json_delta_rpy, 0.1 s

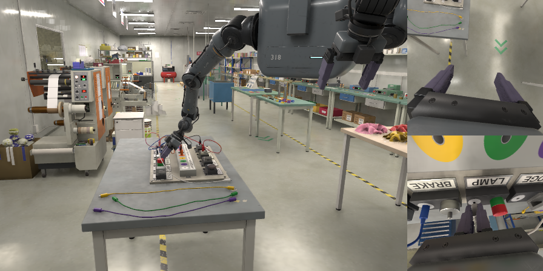R -77 -740 889, 49 -39 -78, 62 78 -1, 13. L 307 181 1352, -41 -29 -87, -57 82 0, 94. Base. Camera 1130 309 1408, -81 -53 -24, -55 84 1

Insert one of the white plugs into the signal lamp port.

{"right": {"position": {"x": -0.2, "y": 0.2, "z": -2.2}, "rotation": {"roll": 0.2, "pitch": 0.0, "yaw": 0.0}, "grip": 0.00}}
